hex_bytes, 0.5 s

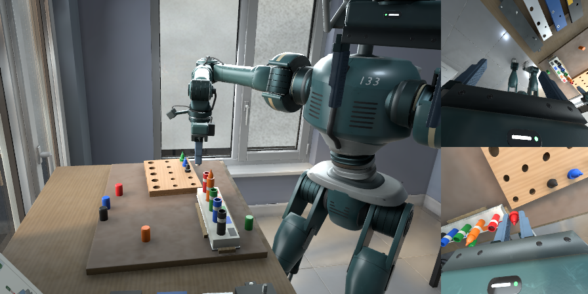R -51 381 959, -1 100 0, -8 0 100, 19. L 206 86 417, 0 100 0, -71 0 70, 110. Base. Camera 509, 1 34 94, 100 -4 0

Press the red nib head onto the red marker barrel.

6DF54171180B7F8800E31800800800800800800000800800800
